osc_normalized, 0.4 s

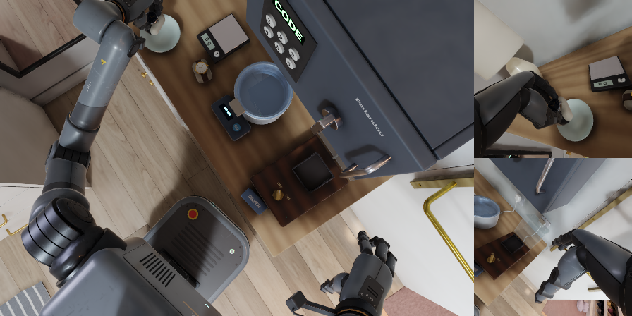R 386 -201 1208, 0 0 -100, 100 0 0, 96, tips 17 -13 122, 29 106 123, 6 107 125, -18 107 121. L 523 508 987, 8 1 -100, -95 -29 -8, 27, tips 16 -25 123, 25 -68 125, 6 -69 124, -14 -63 121. Camera 339 35 1906, 7 7 -100, 68 -73 0

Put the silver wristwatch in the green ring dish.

[0.000, 0.000, 0.000, 0.000, 0.000, 0.000, -1.00, 0.000, 0.000, 0.000, 0.000, 0.000, 0.000, 0.000, 0.000, 0.000, 0.000, 0.000, 0.000, 0.001, 0.010, -0.233, 0.002, 0.009, 0.017, 0.75, 0.000, 0.000, 0.000, 0.000, 0.000, 0.000, 0.000, 0.000, 0.000, 0.000, 0.000, 0.000]
